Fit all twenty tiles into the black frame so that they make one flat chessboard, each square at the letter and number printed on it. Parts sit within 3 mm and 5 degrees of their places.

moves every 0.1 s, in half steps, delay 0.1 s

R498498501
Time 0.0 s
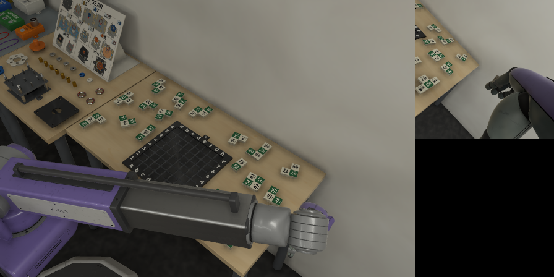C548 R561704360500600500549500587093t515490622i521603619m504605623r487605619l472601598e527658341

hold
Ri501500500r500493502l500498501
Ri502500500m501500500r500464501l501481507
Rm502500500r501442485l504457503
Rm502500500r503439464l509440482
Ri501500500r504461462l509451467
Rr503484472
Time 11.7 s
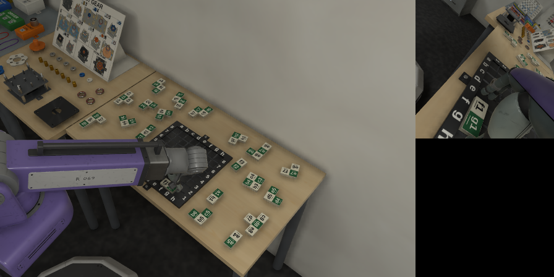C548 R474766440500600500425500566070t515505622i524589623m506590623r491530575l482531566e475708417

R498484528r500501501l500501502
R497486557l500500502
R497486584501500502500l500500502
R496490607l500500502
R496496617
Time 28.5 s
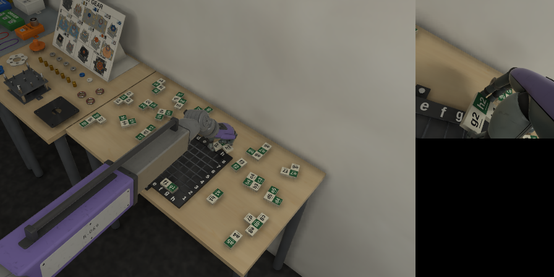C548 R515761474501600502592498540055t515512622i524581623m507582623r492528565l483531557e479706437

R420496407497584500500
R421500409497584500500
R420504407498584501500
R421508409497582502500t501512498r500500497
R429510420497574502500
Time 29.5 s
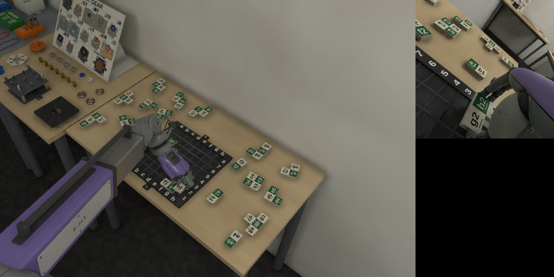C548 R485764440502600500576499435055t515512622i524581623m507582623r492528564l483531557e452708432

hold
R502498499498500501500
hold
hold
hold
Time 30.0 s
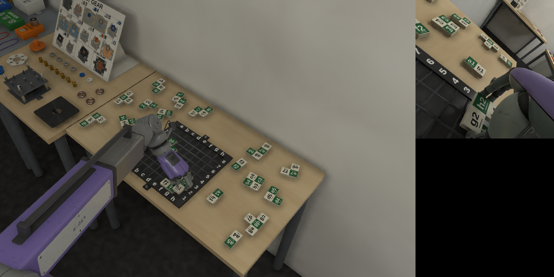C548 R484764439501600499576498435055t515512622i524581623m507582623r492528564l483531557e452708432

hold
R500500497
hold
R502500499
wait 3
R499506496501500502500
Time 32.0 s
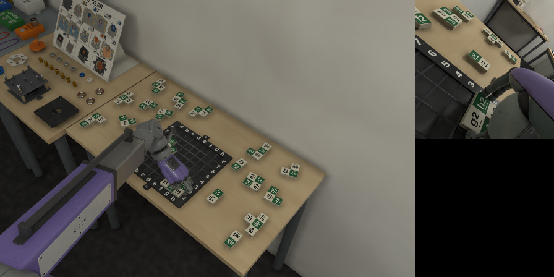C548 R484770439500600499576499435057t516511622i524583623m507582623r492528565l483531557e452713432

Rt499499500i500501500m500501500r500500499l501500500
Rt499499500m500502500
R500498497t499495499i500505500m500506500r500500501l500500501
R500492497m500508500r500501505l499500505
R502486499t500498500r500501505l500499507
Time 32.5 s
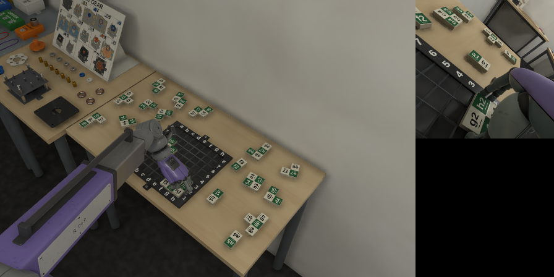C548 R484770439500600499576499435061t515508622i524585623m506584623r492528565l483531556e452713432

R502482499m500502500r499503507l500501507
R500478497m500499500r499502507l501500507
R502478496r499501507
R509482496l500500505
R522486493500502500500r500500502
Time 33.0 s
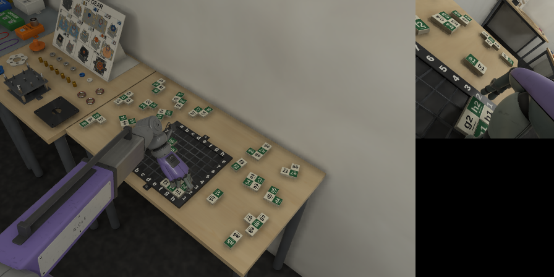C548 R484765439500600499576500435067t515506622i524588623m506589623r491531576l483531567e453708431

R544490485r500501501l500501502
R565492480499500498500
R582496473l500501501
R590500471498502497500l500501501
R584506473l500501502
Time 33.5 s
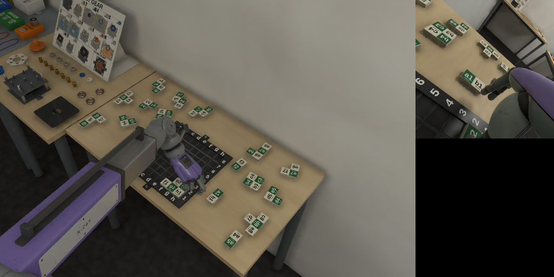C548 R500763434500600498575499434067t515506622i524588623m506589623r491532578l482531569e467708428

R572512477
R550512483500500497500
R529510489
R512506493
R503500498
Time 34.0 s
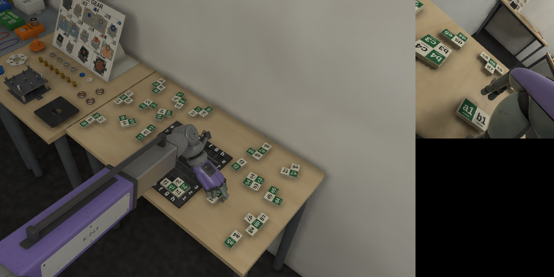C548 R514766430502600498575497434067t515506622i524588623m506589623r491532579l482532570e477710426

hold
hold
R499506498t500502500m500498500
R498516497499500498500t500505500i500496500m500495500
R498520497t500509500i500493500m500491500
R500518497t500511500i500490500m500490500
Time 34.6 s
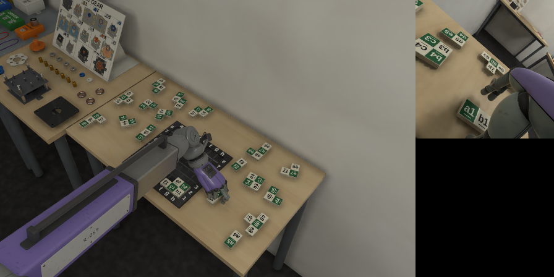C548 R514769430503600497575496434062t515509622i524586623m506586623r491532579l482532570e477713426

R500512497i500490500m500494500
R500508497t500506500i500497500m500495500
Ri500496500m500496500
Rt500497500i499496500m500497500r500499499l500501500
Rt500502498i499493499m500495499r500499496l501500498
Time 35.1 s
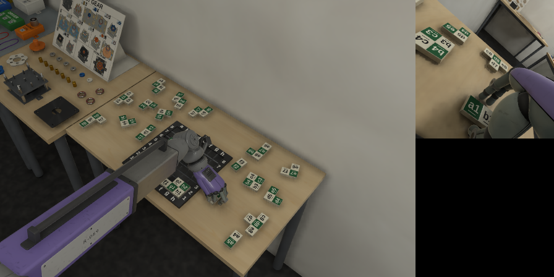C548 R514771430503600497575496434042t515520622i524577623m506576623r491532579l482532570e477715426

Rt500509497i499493499m500493498l501499496
Rt500506498i500493499m500494499r500499496l502499496
Rt500498501i501501500m500501501r500500502l500501503
Rt500498502i501500501m500500502
Rt500496501i500504500m500498501
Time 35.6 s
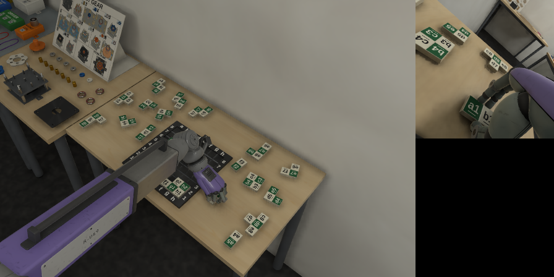C548 R514771430503600497575496434030t515524620i524568622m506569622r491531576l483531567e477715426

Ri500503500m500496500
Rm500495500l500500501
Rm500495500
Ri500502500m500495500
Rm500495500
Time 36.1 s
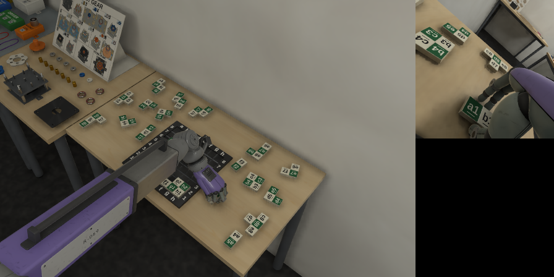C548 R514771430503600497575496434033t515520622i524572623m506564623r491531579l482532570e477715426

Rm500495500
Rt500501500i500501500m500500499
Rt500507499i500498500m500499499r500500498l501500499
Rt500512498i499496500m500497498r500499496l501499497
Rt501513498i499495500m500494498l502499496
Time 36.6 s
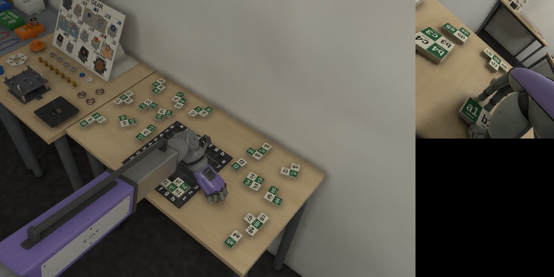C548 R514771430503600497575496434033t515520622i524574623m506562623r491531579l482532570e477715426

Rt500510498m499493497r500499496l502499496
R500492500t500510498i500496499m499490496r500499496l502499496
R500482500m499489496r500499496l501499496
R500476497t499510498r500499496l501499496
R498472497i500499500r500499496l501499496
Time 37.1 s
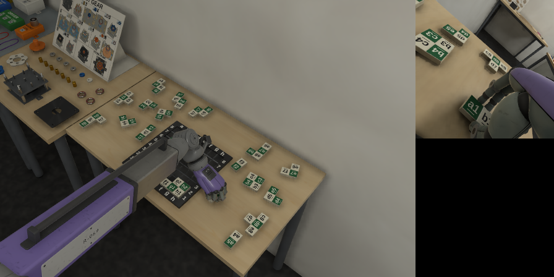C548 R514770430503600497575496434026t516524621i523567622m506563623r492530573l484530564e477714426

R490474503500494500500m500490497r500499496
R477476512502484499500r500499496l500500498
R452480523502468499500r500499496
R428482533500452500500
R409484545500438500500r500500496l500501499
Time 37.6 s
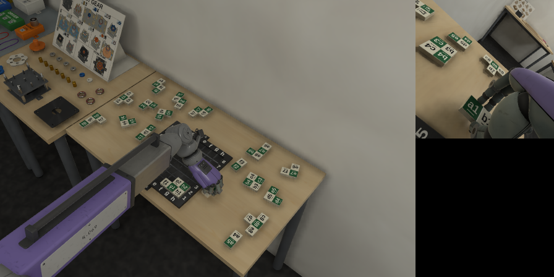C548 R506763433504600498585496447026t516524622i523567622m506563624r492528568l484530559e465708424

R398486550500430500500
R393490551501428502500
R392494552501428502500
R393498554501428502500t498510498r500501497l500501500
R393500554501428502500
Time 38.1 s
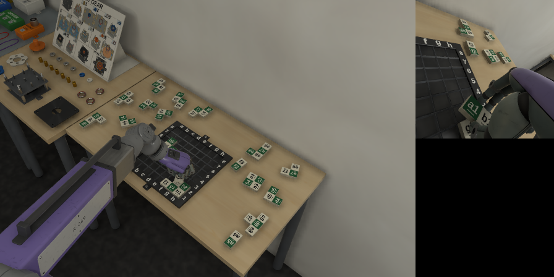C548 R479761447504600499600496508026t516524622i523567622m506562624r492528566l483530557e440705418

R393502554501426502500
R395506552502428503500
R405510547502434503500
R424510538501446502500
R446510527501462502500
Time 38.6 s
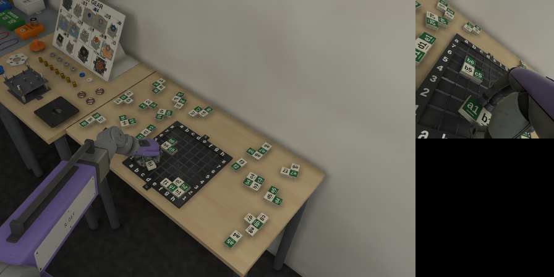C548 R452763461504600501576496565026t516524622i523567622m506562624r492529564l483531556e427707416

R467508516502476503500
R488504507502488503500
hold
hold
hold
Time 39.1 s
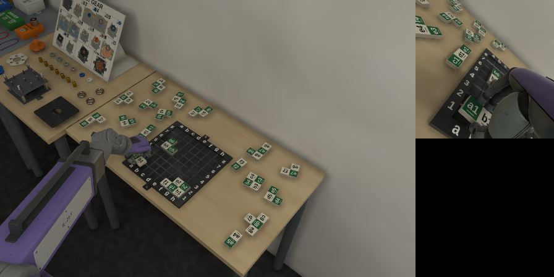C548 R446764464503600503565496576026t516524622i523567622m506562624r492529564l483531556e426708416

R502500499503488500500
R502504499503478498500
R503510498503482498500
R503514498
R502516499
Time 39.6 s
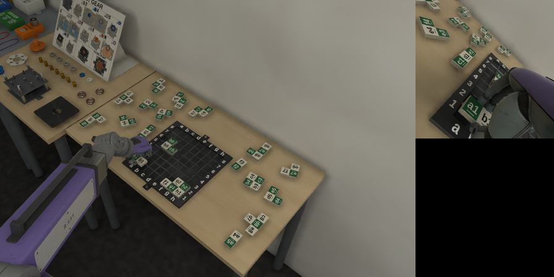C548 R447766464503600505556494583026t516524622i523567622m506562624r492529564l483531556e428710414

R502516499
R500512497
R500506497
R502502499
R502502499
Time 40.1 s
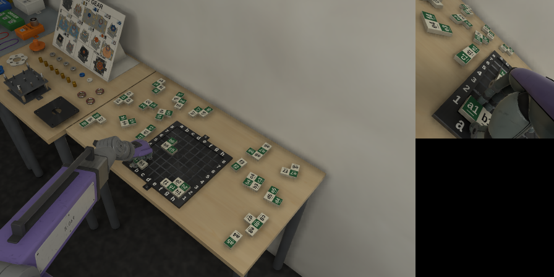C548 R447769465503600505556494583026t516524622i523567622m506563624r492529564l483531556e428712414

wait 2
R502504499t499505499m500495498r500500499
R502506499t500499500m500499500r500499500
R502508499i500501500m500501500r499500500
Rt500499500r500501500
R502508499t500498500i500502500m500500499r500501500
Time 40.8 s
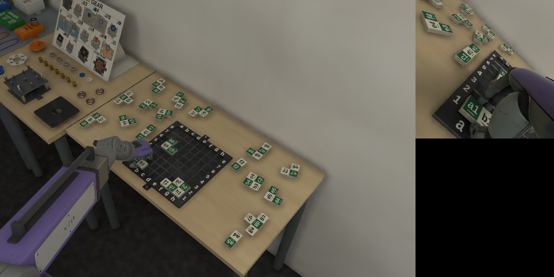C548 R447769465503600505556495583027t516523621i523567622m507564624r492529564l483531557e428712414

Ri500502500m500500499
R502504499t500493501i500505500m500504499
R502498499i500506501m500508499r500500503l499501504
R502490499t499492502i500505501m500510499r499502506l500500506
R502484499m500506499r499501509l500500510
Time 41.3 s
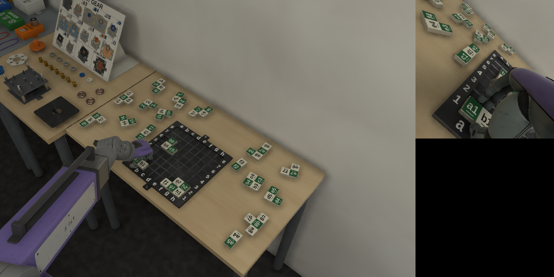C548 R447769465503600505556495583035t516521621i523572622m507569623r492529565l482532557e428712414

R500480497t499500500r499501506l500500506
R500478500t500504500i500499500l500501504
R491480509t500505499r500501503l500500504
R481484521500502500500l500500505
R463486544t500502500l500501504
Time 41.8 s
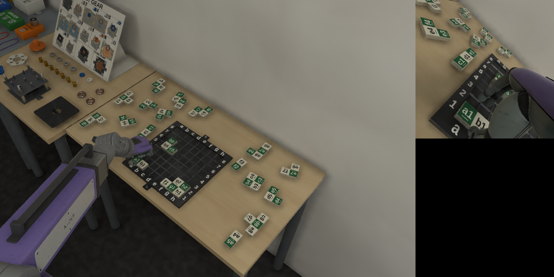C548 R446765465503600505556494582041t515519622i523574623m507575622r491531575l482532566e427709414

R442486567498504501500r500500501
R425486587498506501500r500500501
R418490595500508500500
R416494599501508502500
R413498601501506502500
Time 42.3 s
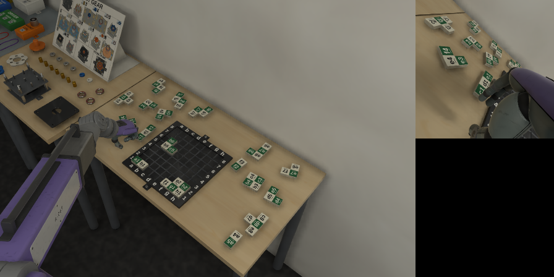C548 R430762484503600503560495580039t515521622i523574623m507575622r491532578l482533570e414707433

R413504601500506500500
R416506599500506500500
R425510590501506502500
R434512576500506503500
R457512549
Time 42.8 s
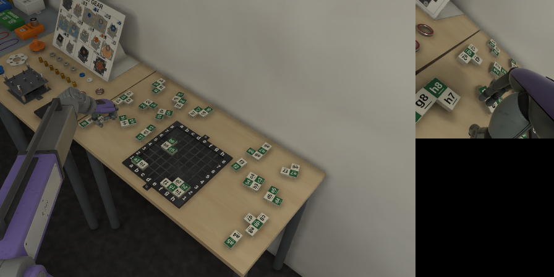C548 R407764511503600503565496576039t515521622i523574623m507575622r491532578l482533570e393709461

R474510529
R490504510503500500500
hold
R500498497
hold
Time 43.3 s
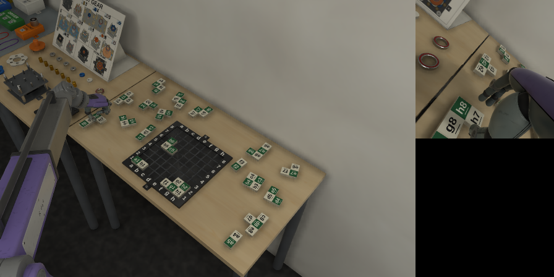C548 R401766519502600503566496575039t515521622i523574623m507575622r491532578l482533570e387711469

hold
R502506496
R502514496498500501500
R500518497
R502518499
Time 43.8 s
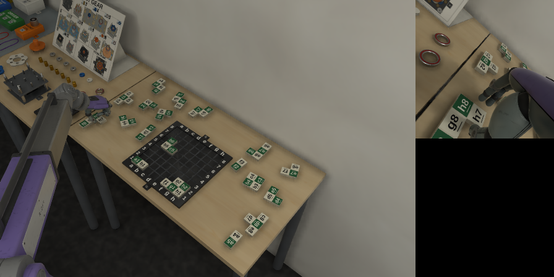C548 R401769518502600502566497575039t515521622i523574623m507575622r491532578l482533570e387713469

R502512499
R502508499
hold
hold
hold
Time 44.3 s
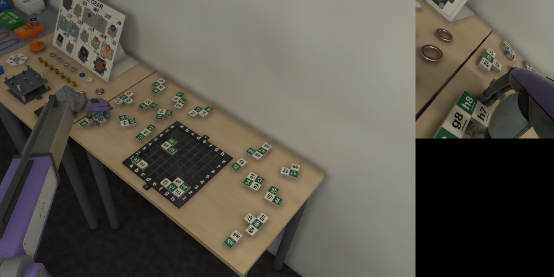C548 R401772519502600502566497575039t515521622i523574623m507575622r491532578l482533570e387716470

Rt500504500i500496500m500497501
Rt500505500i500495500m500496501
R500498497t500505500i500494500m500496500
Rt500505500i500494500m500494500
Rt500505500i500494500m500494500
Rt500500499i500499500m500495500
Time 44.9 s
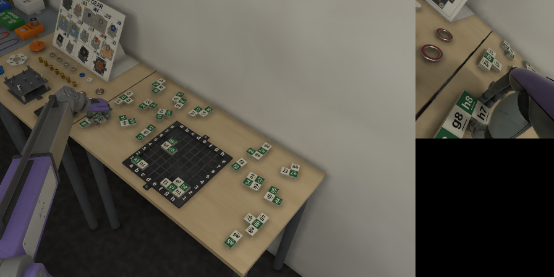C548 R401772518502600502566497575028t515526622i523568623m507569623r491532578l482533570e387716470

Rt500503499i500497499m500499499
Rt500508498i500495499m499497499r500499498l501500499
Rt501513497i500493499m499496498r500499496l501499496
Rt501515496i499492499m499494498l502499496
R502494499m500494498r500499496l502499496
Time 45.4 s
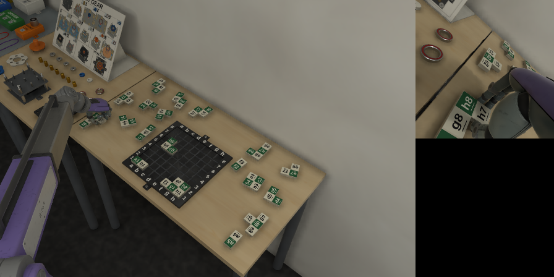C548 R401772518502600502566497575025t515526622i524566623m506567623r492531575l482532567e387716470

R502486499t502514496r500499496l502500496
R500478497r500499496l501499496
R500472497r500499496l501499496
R506470495502504499500r500499496l500499496
R519472491500508500500
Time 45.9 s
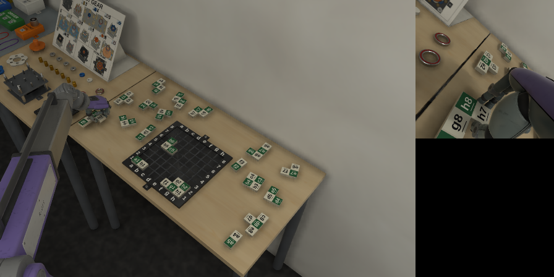C548 R401767518502600502567497574025t515526622i524565623m506567623r492530571l484530561e387713470

R540478480500516500500r500499496l500500497
R568482468500526500500r500499496
R591486455500536500500
R607488449500542500500r500500496l501501499
R614488446500544500500
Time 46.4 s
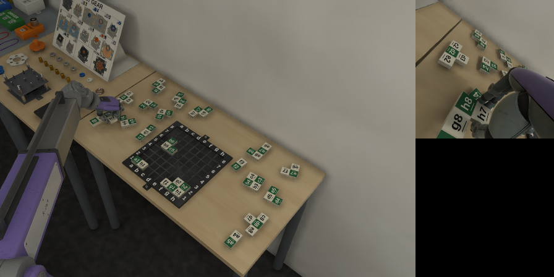C548 R420763509502600502584497554025t515526622i524565623m506567623r492528566l483531557e399708465

R619490445500546500500
R617492444499548498500
R620492444499548498500
R620494444499548498500
R620496444500548500500
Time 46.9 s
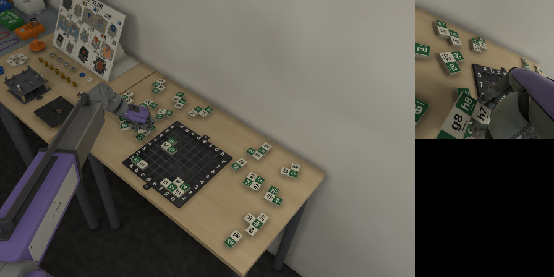C548 R448761497502600501598498519025t515526622i524565623m506567623r492528565l484531556e416707463

R619498443500548500500
R617498444499548498500
R619500445499548498500
R621502446499548498500
R620504444500548500500
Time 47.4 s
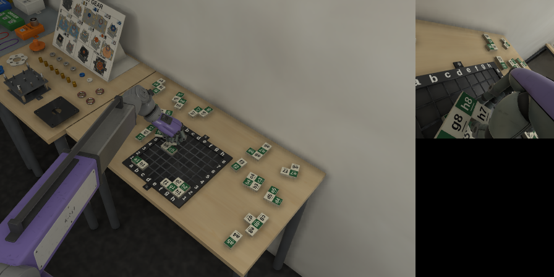C548 R479762482502600500597498475025t515526622i524565623m506567623r492528565l484531556e442707461

R619504445500546500500
R613506447499544498500
R597508454499538498500
R577508463499530498500
R549506476500520500500
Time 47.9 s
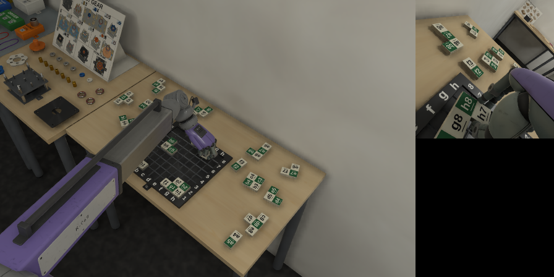C548 R509764468502600499579498439025t515526622i524565623m506567623r492528565l484531556e474709460

R527504486500512500500
hold
hold
hold
hold
R500506497502504499500
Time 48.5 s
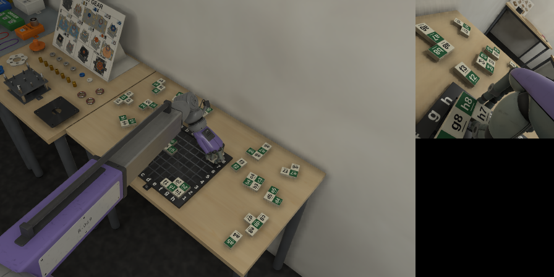C548 R513765467502600499576498435025t515526622i524565623m506567623r492528565l484531556e478710460

R499514496503506498500t503514496i499492498l500500501
R499516496503506498500
R500514497
R500512497
R500508497
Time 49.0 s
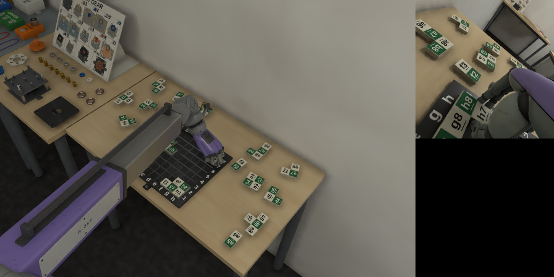C548 R513769466503600500573498432025t516526622i524566623m506566623r492528565l483531556e478714460

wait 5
R499496498
hold
hold
hold
R500500497500496500500t501507498i499496499m500498499r500500499
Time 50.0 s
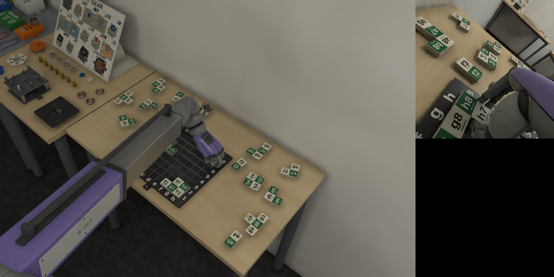C548 R513770466503600500573498432025t516526622i524566623m506566623r492528564l483531556e478714460

R499500496500494500500t499500500i500499500m500501500r500499500l501500500
R499500496t500499500i500501500r499500500l500500499
R500500497500498500500m500501500r500501500l499500500
Rt501500500i500501500m500501500r500501500l500500501
R500500497t500499500i500501500m500502500l500500501
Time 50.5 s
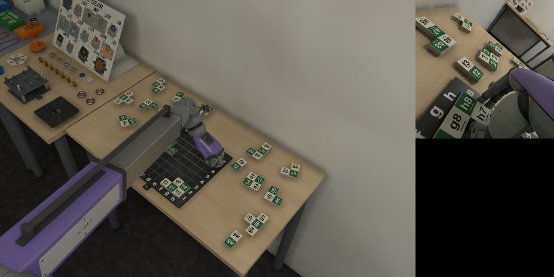C548 R513770466503600500575497434028t516524622i524567623m506567622r492529565l482531556e477714459

R500496497t500495500i500505500m500507501
R500492497t500494500i500507500m500509501r500500503l500500506
R500484497t500497500l500499507
R500480497m500502500r499501509l500500506
R500478497t500501500l500501508
